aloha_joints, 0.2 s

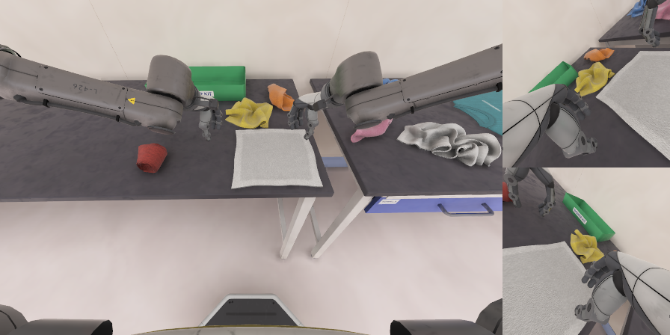R joints 111 67 -120 126 54 -33 74, 619 -157 104, 0 0 -100, 88 47 0, 44, tips 14 21 134, 25 81 135, 7 81 135, -11 81 131. L joints 97 64 -100 128 53 -58 87, 616 124 103, 0 0 -100, -97 22 0, 44, tips 14 -21 134, 25 -81 136, 7 -81 135, -11 -81 132. Torso joints 584. Base. Head 0 49. Camera 133 0 480, 66 0 -75, 0 -100 0
[1.697, 1.108, -1.742, 2.233, 0.922, -1.010, 1.527, 0.42, 0.014, -0.021, 0.134, 0.025, -0.081, 0.136, 0.007, -0.081, 0.135, -0.011, -0.081, 0.132, 1.931, 1.178, -2.098, 2.191, 0.945, -0.583, 1.288, 0.42, 0.014, 0.021, 0.134, 0.025, 0.081, 0.135, 0.007, 0.081, 0.135, -0.011, 0.081, 0.131, 0.584, 0.000, 0.000, 0.000, 0.001, 0.849]

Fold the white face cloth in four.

[1.689, 1.014, -1.726, 2.218, 0.904, -1.102, 1.653, 0.42, 0.014, -0.021, 0.134, 0.025, -0.081, 0.136, 0.007, -0.081, 0.135, -0.011, -0.081, 0.132, 1.882, 1.189, -2.065, 2.220, 0.865, -0.711, 1.468, 0.42, 0.014, 0.021, 0.134, 0.025, 0.081, 0.135, 0.007, 0.081, 0.135, -0.011, 0.081, 0.131, 0.584, 0.000, 0.000, 0.000, 0.002, 0.849]
